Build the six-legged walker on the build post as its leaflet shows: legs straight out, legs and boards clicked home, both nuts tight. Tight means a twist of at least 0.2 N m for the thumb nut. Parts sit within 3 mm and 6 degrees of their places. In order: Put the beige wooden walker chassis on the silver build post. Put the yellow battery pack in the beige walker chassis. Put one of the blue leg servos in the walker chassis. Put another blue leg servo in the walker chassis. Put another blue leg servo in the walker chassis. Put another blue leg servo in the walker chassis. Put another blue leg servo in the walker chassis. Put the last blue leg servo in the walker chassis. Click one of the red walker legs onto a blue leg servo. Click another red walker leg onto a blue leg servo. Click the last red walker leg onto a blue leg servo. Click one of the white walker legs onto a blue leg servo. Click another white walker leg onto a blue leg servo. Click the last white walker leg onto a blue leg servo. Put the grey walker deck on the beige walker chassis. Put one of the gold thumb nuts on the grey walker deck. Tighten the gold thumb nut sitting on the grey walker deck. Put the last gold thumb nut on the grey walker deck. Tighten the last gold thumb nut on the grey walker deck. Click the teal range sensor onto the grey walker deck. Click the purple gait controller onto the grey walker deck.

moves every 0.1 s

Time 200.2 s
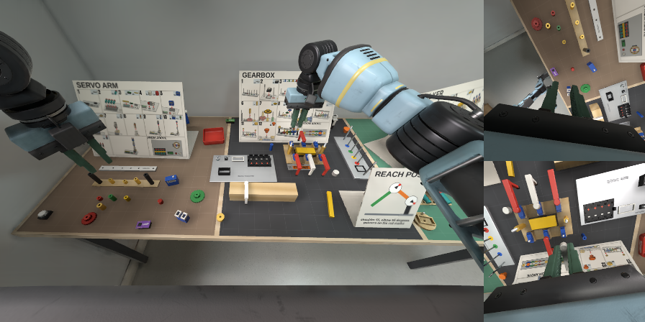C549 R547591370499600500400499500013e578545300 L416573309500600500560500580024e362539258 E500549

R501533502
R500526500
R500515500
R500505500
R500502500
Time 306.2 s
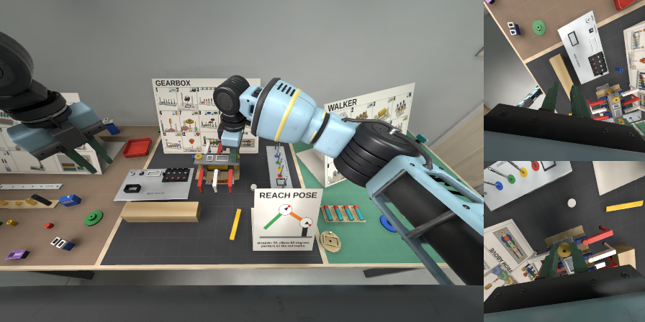C549 R492600341499600500474500404025e558554300 L416574309500600500560500580024e362540258 E500549

R500500500500553500500
R500500500500554500500
R500500500500554501500
R500500500500553501500e499504500
R500500500500553500500
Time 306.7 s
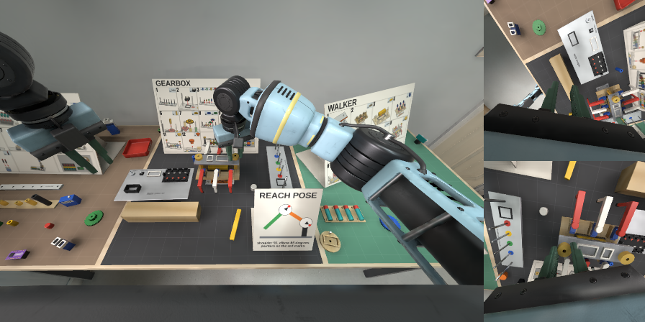C549 R492600341499600500407499463025e557557300 L416574309500600500560500580024e362540258 E500549

R500500499500553500500
R500500499500553501500
R500500500500554501500e500505499
R500500500499554501500
R500500499500553501500
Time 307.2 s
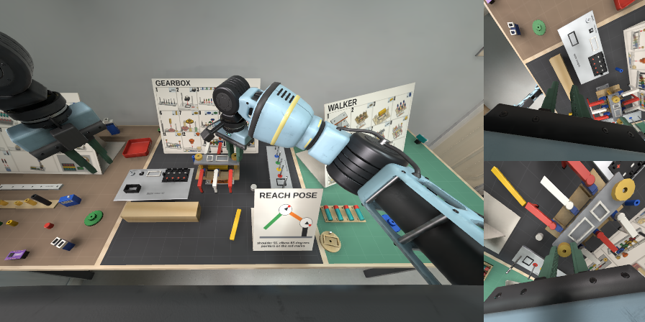C549 R492600341499600500426499567025e556560299 L416574309500600500560500580024e362539258 E500549

R500500499500553501500e499506499
R500500500500554501500
R500500500500554500500
R500500500500541500500
R500500500500519500500
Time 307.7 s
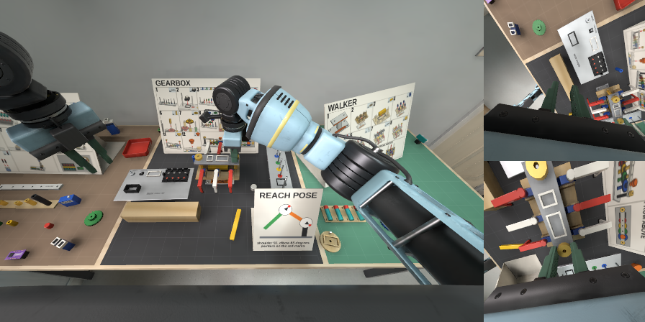C549 R492600341499600500512500599025e555563298 L416574309500600500560500580024e362539258 E500549

R500500499500505500500
hold
hold
R500500500500500500515
R500500500500500500508
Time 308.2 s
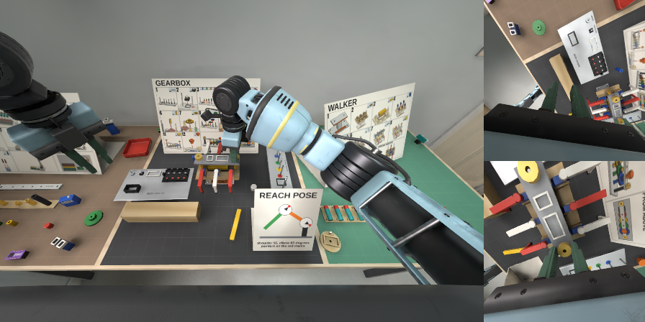C549 R492600341499600500516500599026e555564298 L416574309500600500560500580024e362540258 E500549

hold
hold
hold
hold
R500500500500488500500e501495502
R500500500500466500500
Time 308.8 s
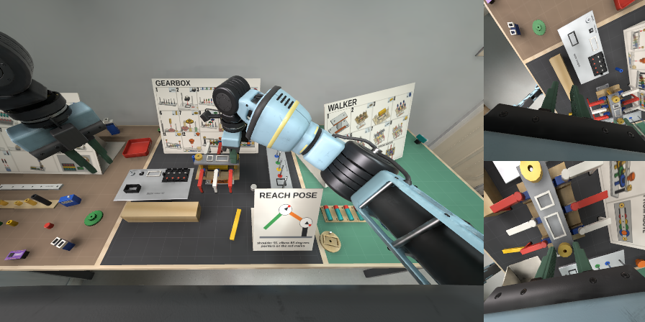C549 R492600341499600500514500599033e555563298 L416574309500600500560500580024e362540258 E500549

R500500500500452500500
R500500500500448500500
R500500500500447499500
R500500500500447500500e502491503
R500500500500447500500
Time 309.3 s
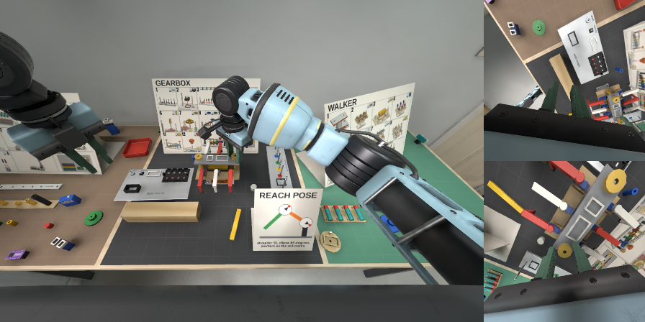C549 R492600341499600500423499563033e556559299 L416574309500600500560500580024e362540258 E500549

R501500501500447500500
R500500500500447500500
R500500500500448499500
R500500500500448499500e501492501
R500500500500447500500
